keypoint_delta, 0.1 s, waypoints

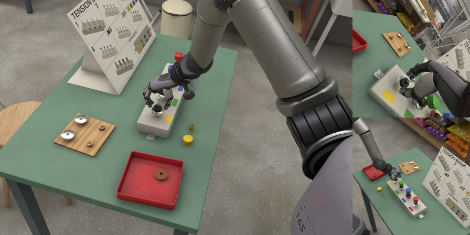R 7 635 692, 0 100 0, -97 0 25, 32, tips 12 17 104, 20 62 105, 6 62 105, -8 34 55. Base. Camera 724, 7 70 71, 100 -10 0

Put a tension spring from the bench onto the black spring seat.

R504472499493501502502500499t500500500i500499500m500499500r500500500 B500500500
